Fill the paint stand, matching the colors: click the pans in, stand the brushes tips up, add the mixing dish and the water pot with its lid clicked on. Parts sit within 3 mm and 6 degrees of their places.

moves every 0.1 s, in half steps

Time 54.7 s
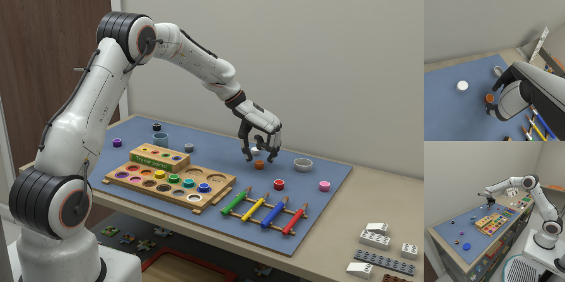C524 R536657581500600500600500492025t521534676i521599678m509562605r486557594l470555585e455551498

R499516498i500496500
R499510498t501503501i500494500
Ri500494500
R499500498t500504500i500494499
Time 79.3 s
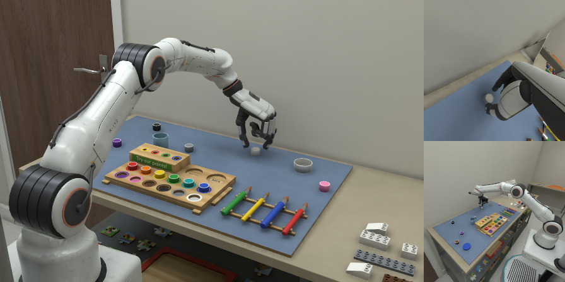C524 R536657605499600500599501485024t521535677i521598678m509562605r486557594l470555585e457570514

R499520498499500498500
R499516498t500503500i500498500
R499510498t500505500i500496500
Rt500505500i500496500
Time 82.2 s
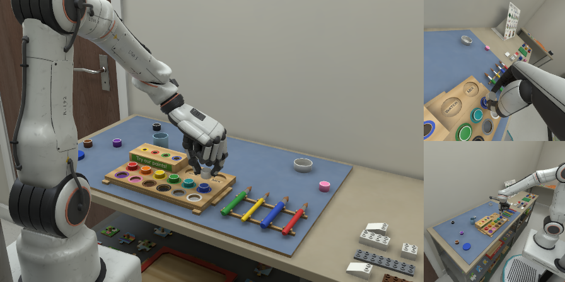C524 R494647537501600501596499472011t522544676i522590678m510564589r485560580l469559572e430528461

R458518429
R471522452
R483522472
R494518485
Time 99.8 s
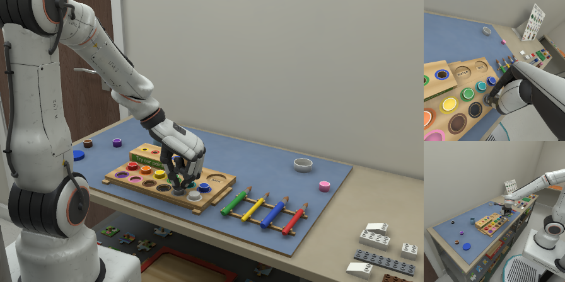C524 R479654534492600501600508499000t522554675i523576677m509561597r486557586l470557577e425526450

R494506502t501503499i501498499m500500501r500500501l500500501
R493486510t500490501i499512501m500500503r500501504l501499505
R488470531t499478502i498521501r500500506l500499505
R486464552t499480502i497520501m500500503r500500506l500500504
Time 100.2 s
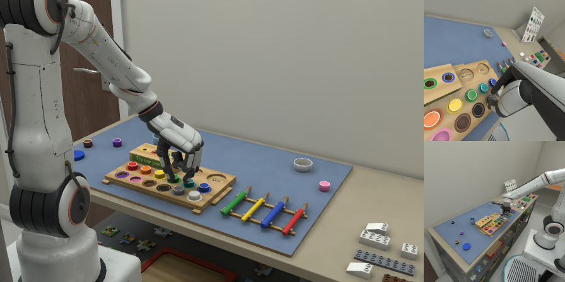C524 R477650539492600500600508499013t521542676i522591678m509561599r486557591l470556582e425527451

R484472573m500500503r500500503l500500503
R479476592i499504500m500500503r500500502
R476480603i500501500m500500503l500500502
R476484605501496502500m500500503
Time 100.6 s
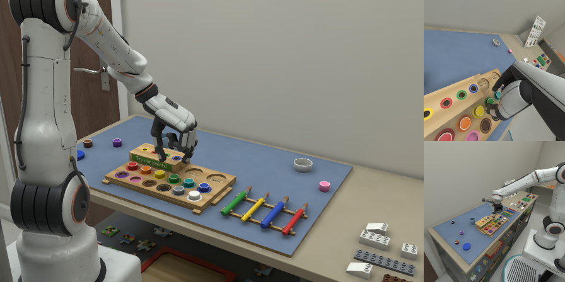C524 R472645560492600499600508499024t521535677i521598678m509561603r486557593l469556584e427528464

R477488600502486499500m499501503
R478490602504476499500
R477492600504470499500
R475492601504466499500
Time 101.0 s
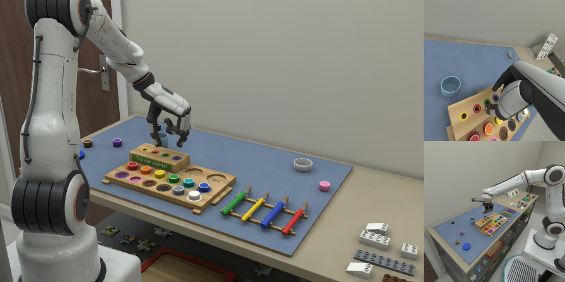C524 R467643582493600498598507517025t521534677i521599678m509562605r486557593l469556585e428533478

R477492600506464498500
R478496598506462498500
R479498592506462498500
R480498589506462498500
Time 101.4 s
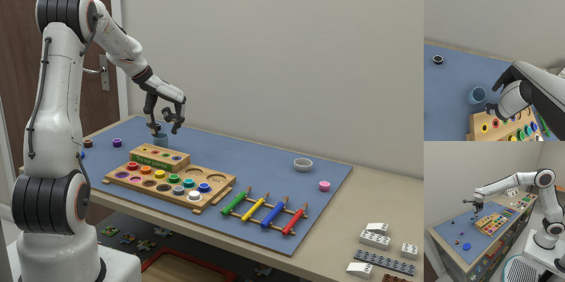C524 R462643604495600497590505544025t521534677i521599678m509562605r486557593l469556585e428538490

R481498587506462498500
R481498587506462498500
R481500591506462498500
R479502593506462498500
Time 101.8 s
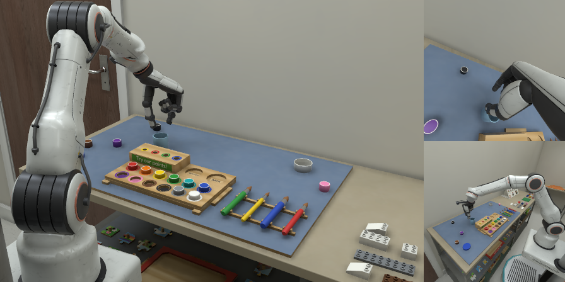C524 R457644624498600497574504567025t521534677i521599678m509562605r486557593l469556585e428546500

R480506595506462498500
R478508598506462498500
R478514598506466498500
R480518595506470500500
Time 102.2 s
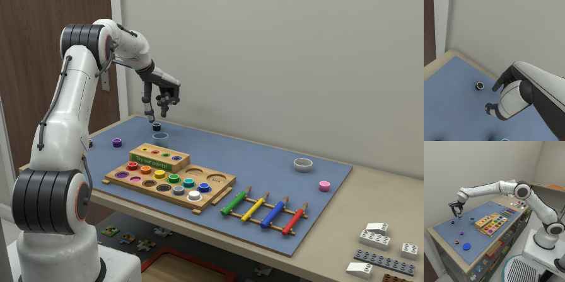C524 R452647646500600497553503585025t521534677i521599678m509562605r486557593l469556585e429559514

R485522577506478500500
R491522557506486500500
R495518533506492500500
R501514516
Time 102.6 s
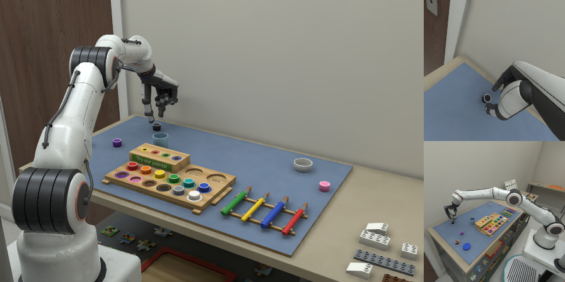C524 R449652657501600498544501590025t521535677i521599678m509562605r486557593l469556585e430574524

R501508504
R502504499
hold
hold
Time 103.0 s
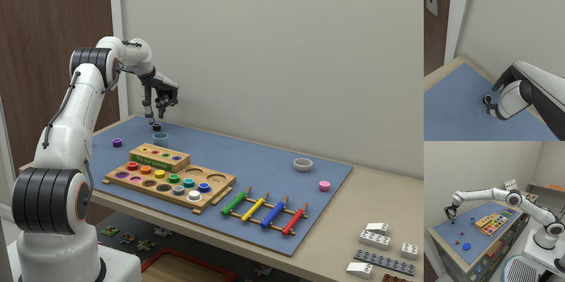C524 R449653658501600500544500590025t521534677i521599678m509562605r486557593l469556585e430574524

hold
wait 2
R503496495
hold
hold
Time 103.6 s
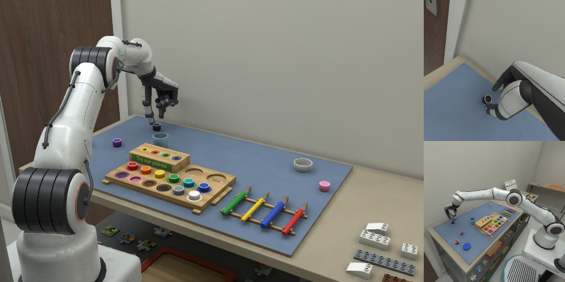C524 R449653658500600500544500590025t521534677i521599678m509562605r486557593l469556585e430574524

R501496498
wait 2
R501504498
R502510499
R502518499
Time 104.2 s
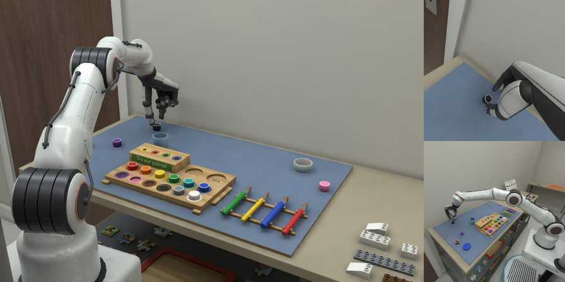C524 R450654658501600500544500590025t521534677i521599678m509562605r486557593l469556585e430575524

R501520498
R501520496501502502500
R499516498t501503500i500497500
R501510498t500506500i500495500
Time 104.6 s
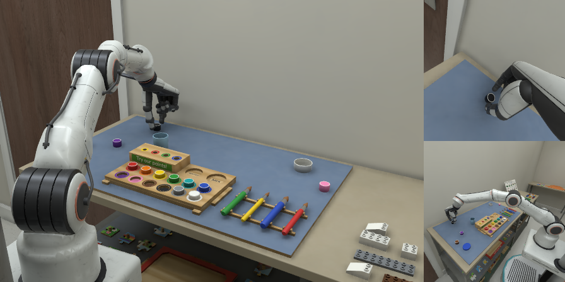C524 R449659658500600500545500589024t521535677i522599678m509562605r486557593l469556585e430576525

R501504498i500495500
Rt500505500i500494500
Rt500505500i500494500
Ri500494500
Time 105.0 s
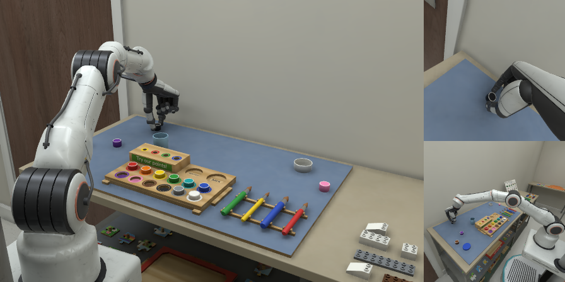C524 R450660658500600500545500589014t521542677i522592678m508562605r486557593l469556585e430576525

Rt500501500i500494500
Rt500503499i500496499l501500499
Rt501509497i501491497m500500496r499500497l501500497
Rt501515496i501488496r500500496l501501496
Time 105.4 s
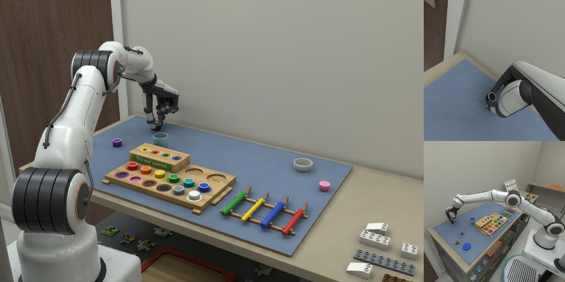C524 R450660658500600500545500589012t521542677i522589678m509562605r486557593l470556584e430576525

R501490496i501488496m500500495r500500496
R500482494t501515496i502487496m500500495r500500496l501501496
R502468487r500500496
R503456474m500500496r500501496l500501497
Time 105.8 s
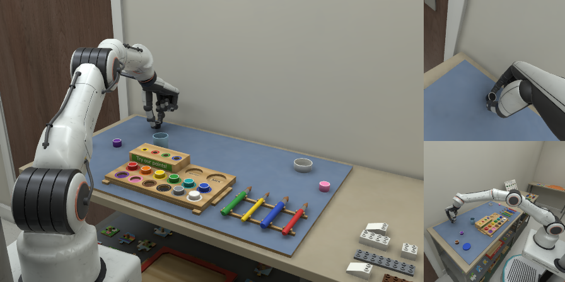C524 R450657657500600500545500589011t521543676i522589678m509563598r486557587l470557579e430574523

R508446450m500500496r500501496l500501497
R512446426
R515454408m500500496r499501496l500501497
R517464399m500500496l500501497
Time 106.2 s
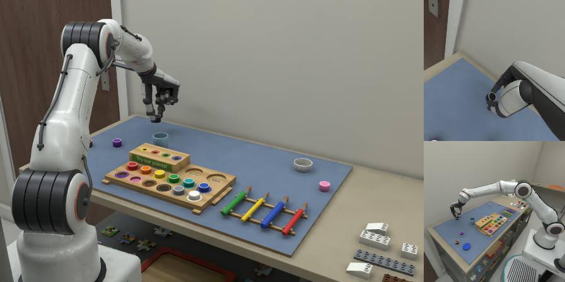C524 R452646643500600501545499589011t521544676i522589678m509563594r486558583l470559575e431555511

R518474397498508501500
R515478396498516501500m500501497r500502498l500500498
R515484396496524499500
R517488393496530499500
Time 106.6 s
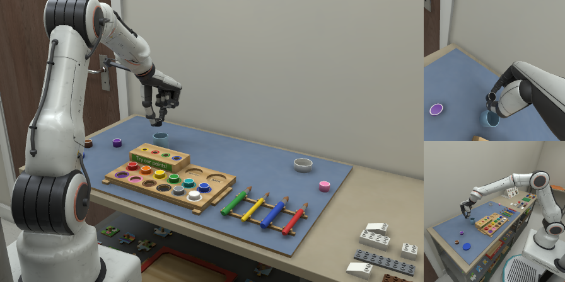C524 R455641620500600502555499584011t521544676i522589678m509564590r486560580l469559572e429540493

R517492395496534499500
R516494397496536499500
R515496400496536499500
R515500402496536499500
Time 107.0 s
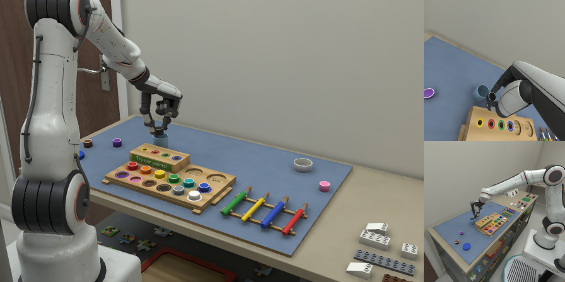C524 R458640598500600502574499567011t521544676i522589678m509564589r486560580l469559572e427533478

R515502402496538499500
R515504402496538499500
R515506402496538499500
R515508400496538501500
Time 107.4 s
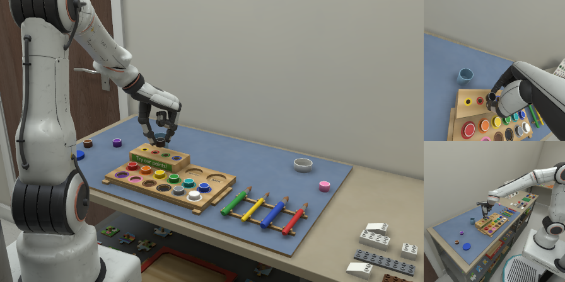C524 R461641577500600502590499543011t521544676i522589678m509564589r486560580l469559572e425529466

R516510397496538501500
R516514397496536499500
R516522397496534499500
R517526399496530499500t503514496r499501499
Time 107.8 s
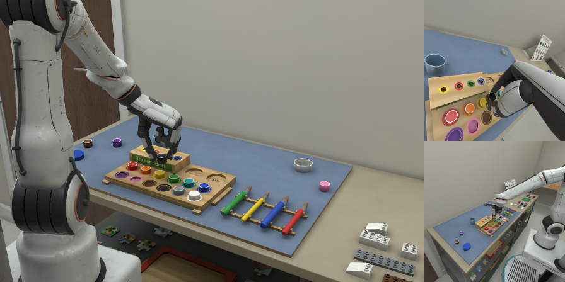C524 R464645555500600501598500518011t521544676i522589678m509564589r486560580l469559572e425527455

R514528419496522499500
R509528443498514499500
R505526467
R503520482498502501500
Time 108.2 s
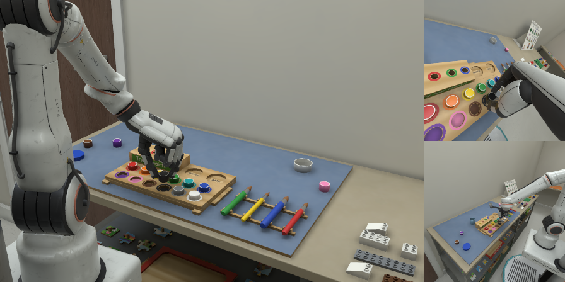C524 R466650542500600501600500506011t522544676i522589678m509564589r485561579l469559572e424526450

R502512493
R501506496
hold
hold
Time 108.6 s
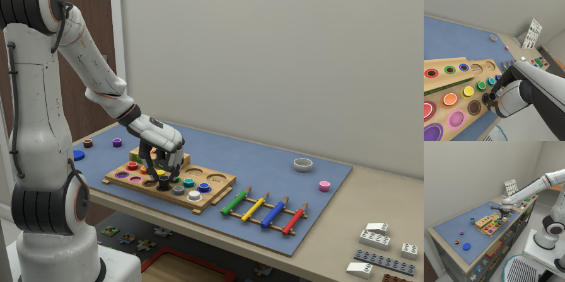C524 R466653540500600500600500506011t522544676i522589678m509564589r485561579l469559572e424526451

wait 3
R500500500
hold
R500500500
Rt501513497
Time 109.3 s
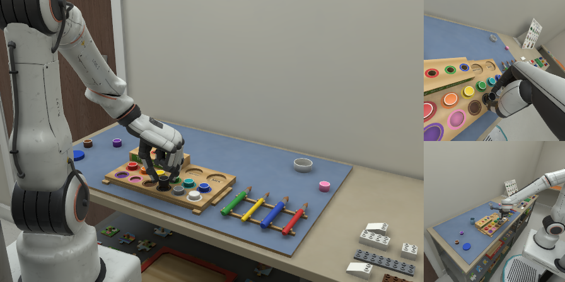C524 R466653541500600500600500506011t522544676i522589678m509564589r485561579l469559572e424527452

hold
R502500499
R501504498
R499506498
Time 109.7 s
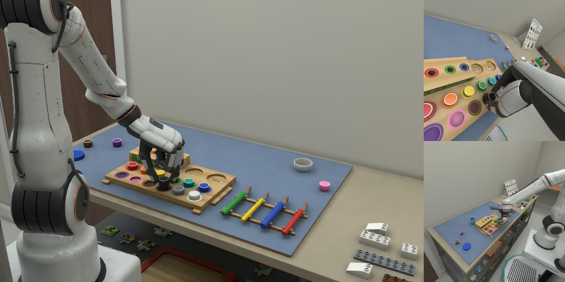C524 R466653541500600500600500506012t522543676i522589678m509564589r485561579l469559572e424527452

R498508499
R499508498
R499506498
hold
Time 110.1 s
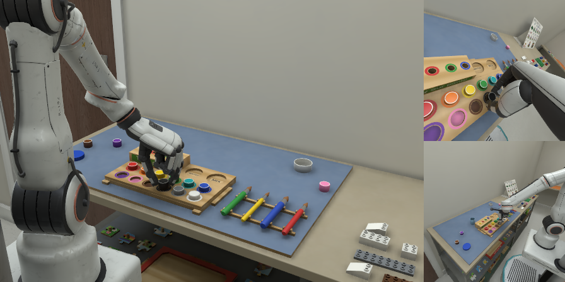C524 R466655541500600500600500506012t522543676i522589678m509564589r485561579l469559572e425527453

R502502499
R502504499t501511497i501490497
R501504498t500504499i500497499
R499502498t500499500i500501500
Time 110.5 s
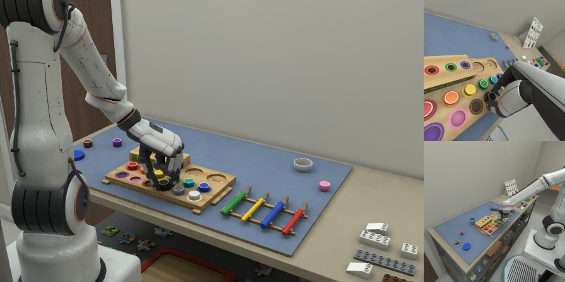C524 R466656540500600500600500506012t522543676i522590678m509564589r485561579l469559572e425527454

Rt500498500i500501500
Rt500498500i500501500
Rt500498500i500502500
Rt500497500i500503500
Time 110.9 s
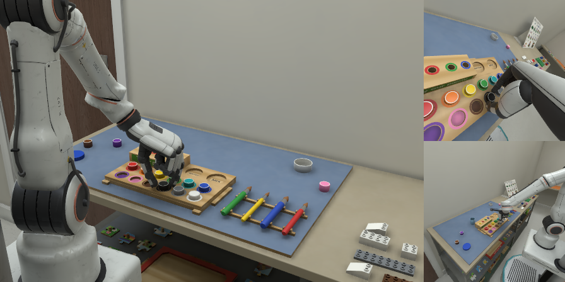C524 R466656541500600500600500506016t521540676i522592678m509564589r485561579l469559572e425527454

Rm500500503r500499502l500499502
Rm500497506r500498506l501498505
R501492498m500496508r500498505
R501482498t500498500i499502500m500499509r500498509l501498507
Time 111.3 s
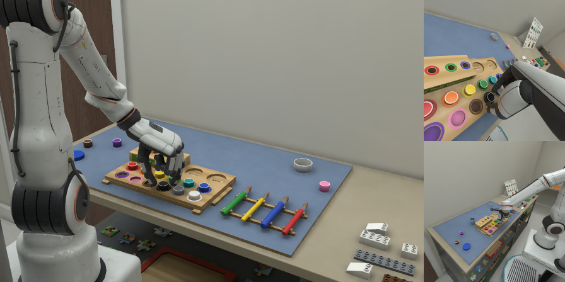C524 R466655540500600500600500506018t521538676i522595678m509560597r486558585l469557577e425527453

R504480499499500502500r500500506l501499505
R506484500500500506500t500503500i500496500m500502508r500499508l501499507
R509488502499500511500t500505500i500494500
R508490500500500513500i500494500
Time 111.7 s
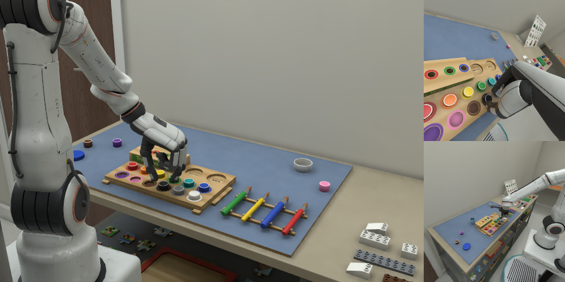C524 R467652541494600500600506506015t521541676i522592678m509562605r486557594l470555585e425526451

R504494499500500508500t500504500i500494500
R501494498t500503500i501493500
R500498500t500503500i501493500
R500502500t500504500i501493500
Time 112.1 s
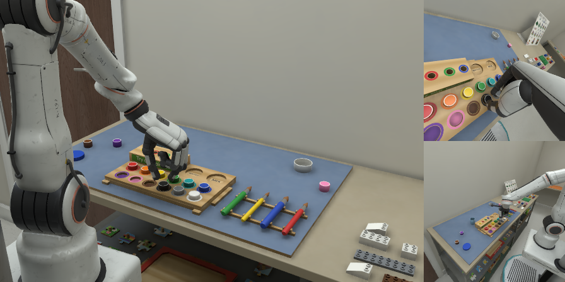C524 R467651541492600500599508506007t521545676i522584679m509562606r486557594l470555585e425526450

R499504498t500504500i501494500
R499504498t500504500
R499504498t500504500
R502506499t500504500
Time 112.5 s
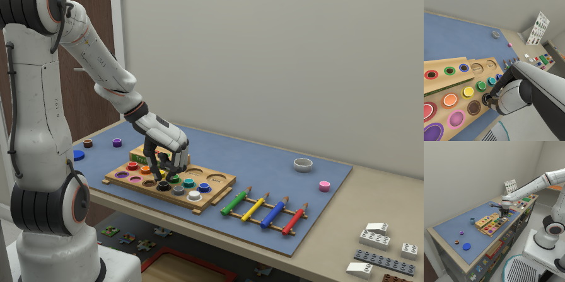C524 R467652541492600500599508506000t522550677i523579679m509562606r486557594l470555585e425526451

R502512499t500504500
R501516498t500502500i500497499m500500499r500500499
R499518498t500502500i499500500r501500500
R499522496r501500500
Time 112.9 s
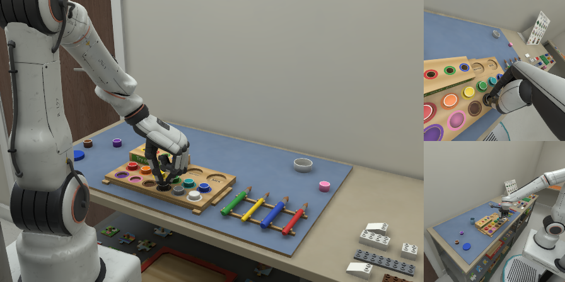C524 R467654541492600500599508506000t521552677i523578678m509562605r486557594l470556585e425526452

R499528496t500503500r500500501
R499532496t500504500i499502500m500500501r499500500
hold
Rt501506499i499504501
Rt501506498i499505501
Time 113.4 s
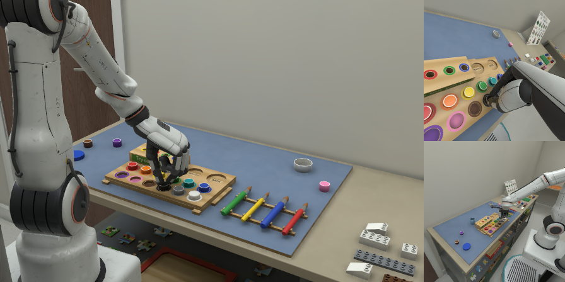C524 R468655541492600501600508506000t521551678i523577677m509562606r486557594l470556585e425527453

Rt501506498
R497524497t502504498i499508502
R494506500t502498498i498514502
R489484505t501490498i497522501
R479470521t500482499i497528500
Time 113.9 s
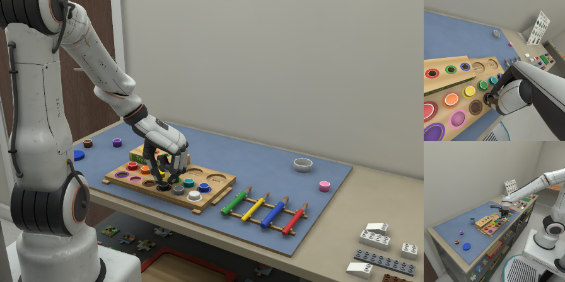C524 R466654542492600500599508506006t522549675i521590678m509562606r486557594l470556585e425527452

R467464537t499485501i499513499
R452468556t500492501i501501500
R437474570t500498501i501494500
R430480574499498498500
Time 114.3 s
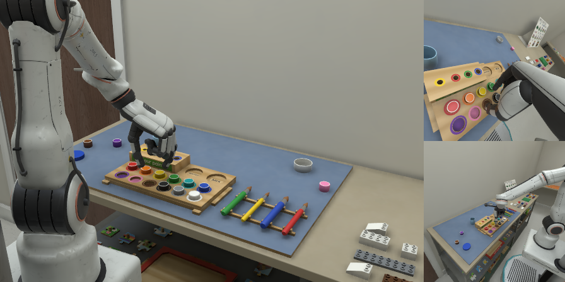C524 R456647553492600500600508506026t521535676i521601678m509562606r486557594l470556585e424527458

R429484577499496498500i500497500
R429488577
R429490577502498499500
R429492577501496498500
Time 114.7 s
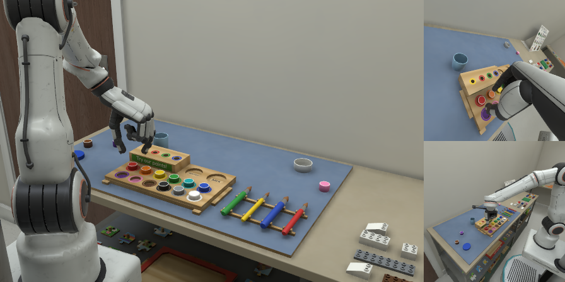C524 R440644570495600499600505508024t521535676i522599678m509562606r486557594l470556585e421531472

R429496577
R429498577502496499500
R431500576502496499500
R431502576502496499500
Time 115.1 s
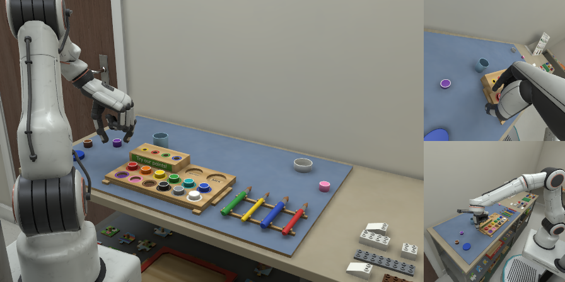C524 R424643588497600499599503510024t521535676i522598678m509562606r486557594l470556585e414538488

R431506576504498499500
R432508574504498499500
R431510576502496499500
R432516576502496499500
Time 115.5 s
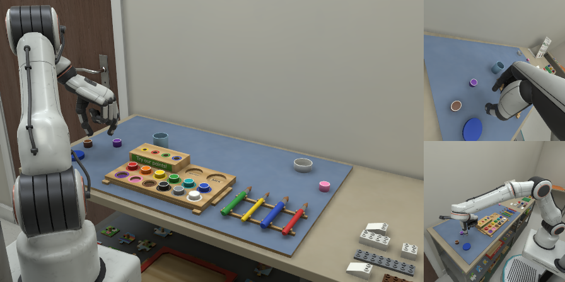C524 R408645605499600499599501512024t521535676i522598678m509562606r486557594l470556585e406550503

R433522571502498499500
R448526557
R464526540
R481522522
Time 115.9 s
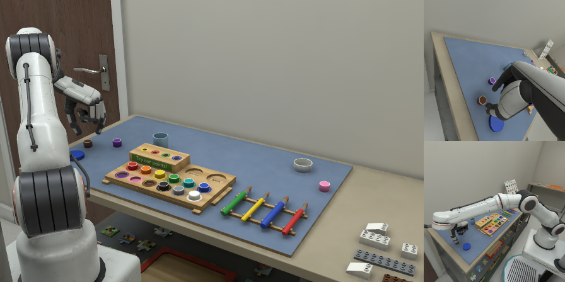C524 R396651618500600498599500512024t521535676i522598678m509562606r486557594l470556585e398566515

R493516510
R501508502
R502504499
hold
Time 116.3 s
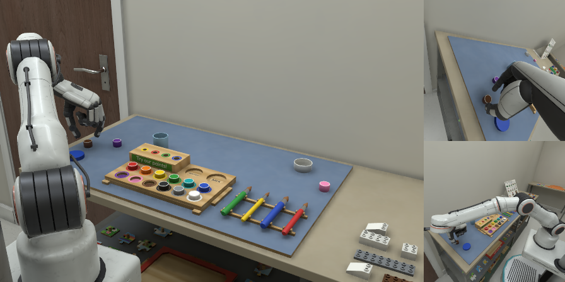C524 R395654620500600499599500512024t521535676i522598678m509562606r486557594l470556585e398568516

hold
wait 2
R501496496
hold
hold
